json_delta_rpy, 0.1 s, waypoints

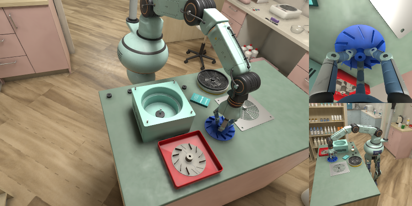R 91 -680 893, -1 0 -100, 25 -97 0, 21, tips 0 -19 146, 16 9 147, -16 9 146. Base. Camera -414 -1019 1560, 29 61 -74, 93 -35 7

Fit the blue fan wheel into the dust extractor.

{"arm": {"position": {"x": -9.5, "y": 3.7, "z": 62.0}, "rotation": {"roll": 0.1, "pitch": 0.1, "yaw": 0.1}, "grip": 0.05, "thumb": {"thumb_x": 0.0, "thumb_y": 13.0, "thumb_z": -5.5}, "index": {"index_x": -17.1, "index_y": -10.3, "index_z": -9.1}, "middle": {"middle_x": 16.4, "middle_y": -9.9, "middle_z": -9.0}}, "base": {"forward": 0.2, "left": -0.1, "turn_left": 0.0}}
